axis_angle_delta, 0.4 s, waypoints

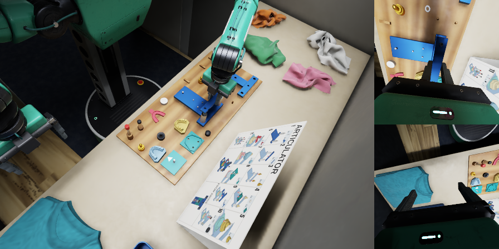R 429 -522 1085, 0 0 -100, 0 100 0, 110. L 602 3 920, 0 1 -100, 100 1 0, 23. Base. Camera 805 -488 1612, -26 42 -87, 77 63 7

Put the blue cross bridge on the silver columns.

right position: 0.0 0.0 0.0; rotation: -0.55 -0.83 -0.02 0.1
left position: 0.0 0.2 0.0; rotation: -0.40 -0.44 0.80 0.6; gripper: 0.0
base: 0.0 -0.1 -0.1
